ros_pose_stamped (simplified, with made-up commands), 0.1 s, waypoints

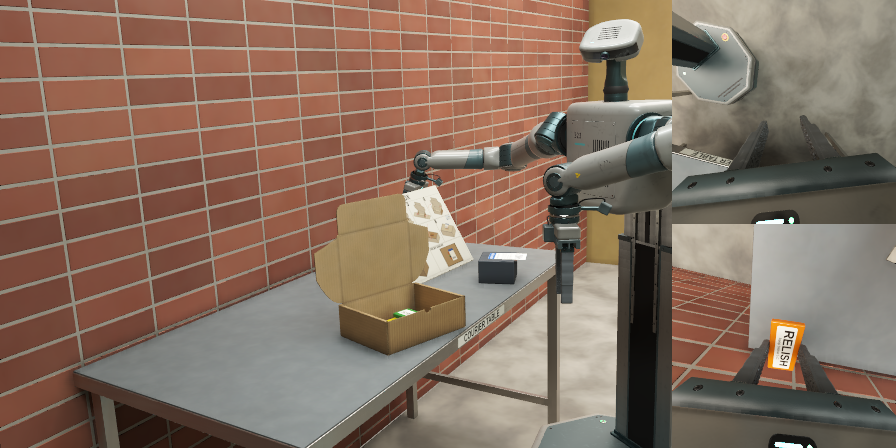R 317 -890 92, 20 -24 -95, 75 66 0, 54. L 442 320 144, 0 0 -100, 45 89 0, 60. Base. Camera 1326 1564 624, -27 -94 -20, -96 29 -6
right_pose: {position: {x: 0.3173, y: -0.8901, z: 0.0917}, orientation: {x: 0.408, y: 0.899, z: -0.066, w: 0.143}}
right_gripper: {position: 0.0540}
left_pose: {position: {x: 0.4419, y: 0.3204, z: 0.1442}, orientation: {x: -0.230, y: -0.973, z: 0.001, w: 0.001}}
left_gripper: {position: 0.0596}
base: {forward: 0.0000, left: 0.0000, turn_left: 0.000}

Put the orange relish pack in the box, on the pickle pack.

right_pose: {position: {x: 0.3609, y: -0.8596, z: 0.1436}, orientation: {x: 0.405, y: 0.901, z: -0.064, w: 0.143}}
right_gripper: {position: 0.0394}
left_pose: {position: {x: 0.4422, y: 0.3204, z: 0.1440}, orientation: {x: -0.228, y: -0.974, z: 0.001, w: -0.001}}
base: {forward: 0.0002, left: -0.0011, turn_left: 0.001}
